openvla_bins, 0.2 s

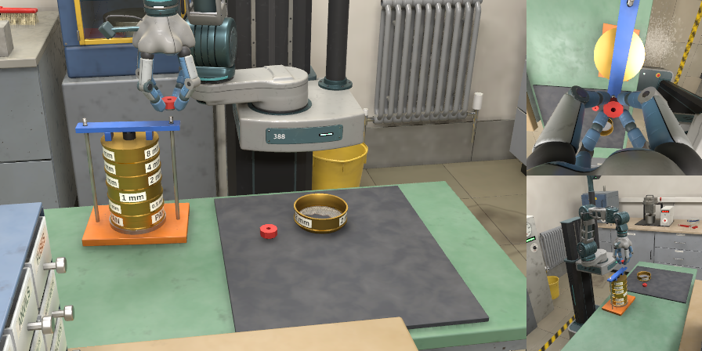R -176 -141 1255, 0 90 44, 54 -38 75, 27, tips 0 -22 157, 20 0 157, 0 24 157, -26 0 157. Base. Camera 707, 0 -89 -45

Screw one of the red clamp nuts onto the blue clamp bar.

127 133 131 128 128 128 20 128 128 128 128 128 128 128 128 128 128 128 128 128 128 128
